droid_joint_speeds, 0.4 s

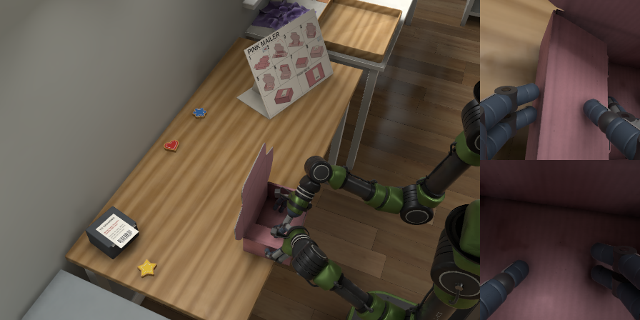R joints -15 8 107 37 -89 86, 565 -28 803, 48 8 -88, 28 -96 7, 56, tips 0 -38 146, 12 36 146, -12 36 147. L joints -2 -6 124 49 -76 94, 530 102 851, 59 -17 -79, 6 -96 26, 41, tips 0 30 146, 12 -27 147, -12 -28 146. Torso joints 516. Base. Camera 291 892 2156, 27 -61 -75, -91 -41 0

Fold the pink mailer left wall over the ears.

[0.00, 0.00, 0.00, 0.00, 0.00, 0.00, 0.52, 0.000, 0.000, 0.000, 0.000, 0.000, 0.000, 0.000, 0.000, 0.000, -0.38, 0.13, -0.06, -0.80, -0.19, 0.13, 0.70, 0.000, -0.003, -0.002, 0.000, 0.000, 0.000, 0.000, -0.001, 0.003, 0.000, 0.000, 0.000, 0.000]
